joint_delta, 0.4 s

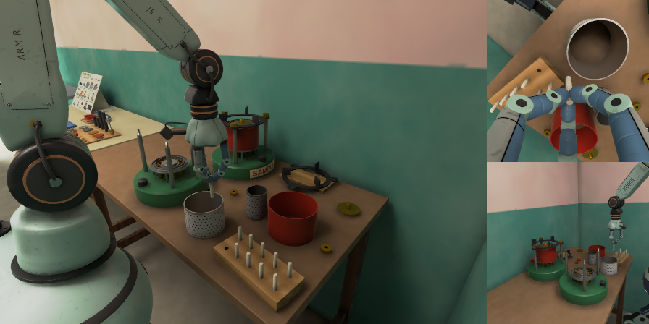R joints 29 -9 139 5 42 -35, 227 -132 194, -1 -1 -100, 100 4 -1, 3, tips 0 -7 146, 9 5 146, -9 6 146. Torso joints 239. Base. Camera -246 -485 506, 79 44 -43, 48 -88 -2

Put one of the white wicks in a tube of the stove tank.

R300532445462514726498t500514492i482490488m518490488 B500500500
